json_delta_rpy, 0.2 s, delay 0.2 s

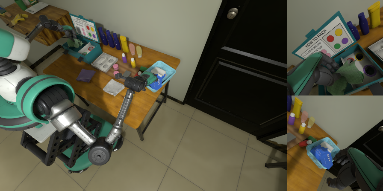R 423 -464 903, 15 0 -99, 99 0 15, 55, tips 15 11 124, 21 82 125, 4 82 125, -12 82 122, -27 85 109. L 570 282 891, 0 0 -100, -100 0 0, 1, tips 17 -38 124, 26 -53 125, 5 -54 126, -12 -48 122, -28 -49 110. Base. Camera 39 -701 1528, 42 30 -86, 48 -88 -7

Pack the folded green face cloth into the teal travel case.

{"left": {"position": {"x": 1.3, "y": 4.4, "z": -0.2}, "grip": 0.00}}
